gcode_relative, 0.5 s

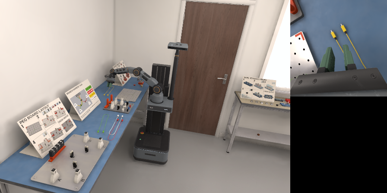R 34 -611 99, 57 -11 -81, -30 -95 -8, 24. Base. Camera 2185 117 987, -91 -11 -41, -15 99 7

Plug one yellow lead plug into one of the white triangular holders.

G91 G1 X13.3 Y-3.0 Z-22.6 A-4.2 B-3.0 C12.0 S23.7
